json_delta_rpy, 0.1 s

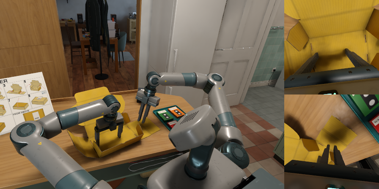R 555 -119 970, -2 26 -97, -87 -49 -11, 18. L 546 92 917, 18 1 -98, 5 -100 0, 116. Base. Camera -177 358 1631, 73 -47 -49, -52 -85 5

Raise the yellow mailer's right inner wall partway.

{"right": {"position": {"x": 1.2, "y": -10.1, "z": -2.7}, "rotation": {"roll": -1.9, "pitch": -1.6, "yaw": 8.2}, "grip": 0.38}}
